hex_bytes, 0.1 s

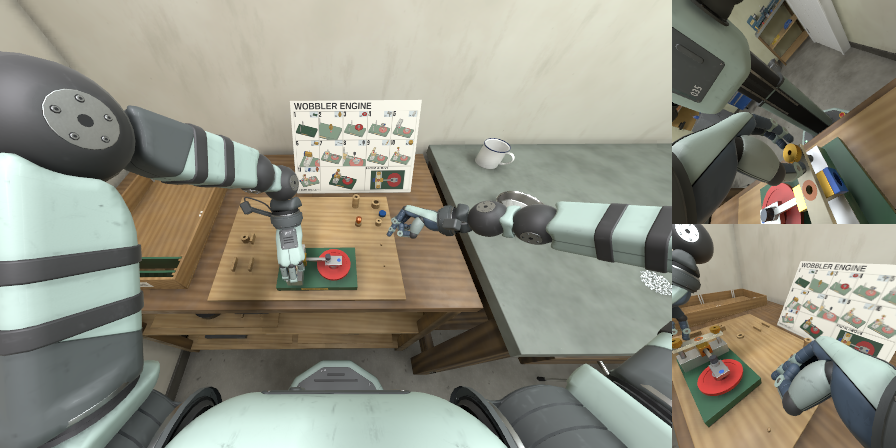R 136 455 315, -67 69 -26, -35 0 94, 0, tips 18 37 68, 14 41 105, 5 37 62, -9 34 56. L -107 483 237, -2 100 0, -19 -1 98, 29, tips 13 -18 105, 20 -60 105, 6 -60 105, -8 -33 55. Base. Head 0 53. Camera 595, 0 80 60, 100 0 0

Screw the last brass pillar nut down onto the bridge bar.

800800800800800800FFF80080080080080080080080080080080080080C8017FE8088075C5A3B800800800800800800800800800800800800800800800800800
